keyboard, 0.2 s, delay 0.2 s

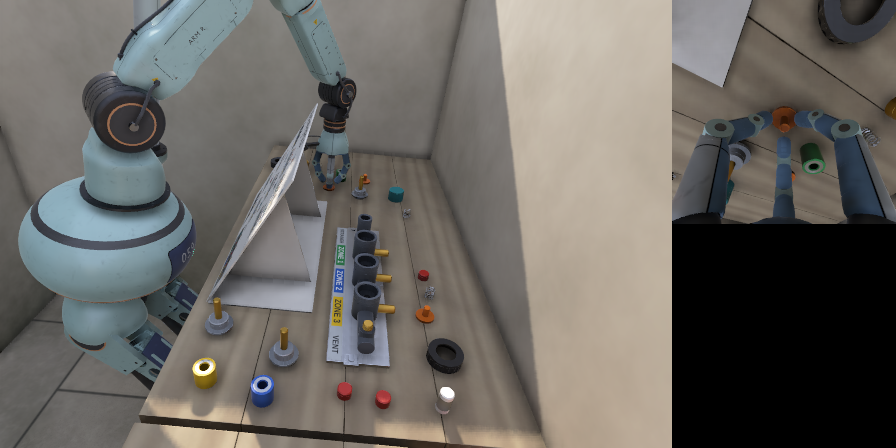R 23 493 1021, 0 100 0, 4 0 100, 30, tips 0 -24 147, 20 11 146, -20 11 146. Base. Camera 521, 4 53 85, 100 -8 0

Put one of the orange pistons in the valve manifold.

> x14 thumb 0 4 0 index -3 -1 0 middle 3 -1 0
